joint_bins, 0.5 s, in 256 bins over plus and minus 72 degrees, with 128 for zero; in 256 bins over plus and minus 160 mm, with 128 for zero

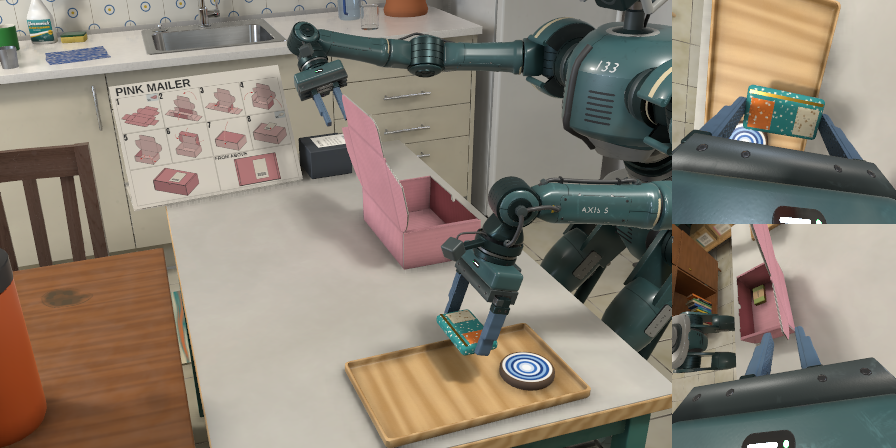R joints 89 24 -56 29 108 -109 -70, 600 -206 1021, -16 70 -69, 98 1 -21, 31. L joints 73 59 -67 74 75 -78 13, 579 441 875, 31 0 -95, 1 -100 0, 99. Torso joints 317. Base. Camera 1000 1309 1515, -22 -87 -43, -96 27 -4

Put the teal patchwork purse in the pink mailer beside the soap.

128 128 128 128 128 128 128 72 131 128 124 167 124 118 167 222 129 128 128 128
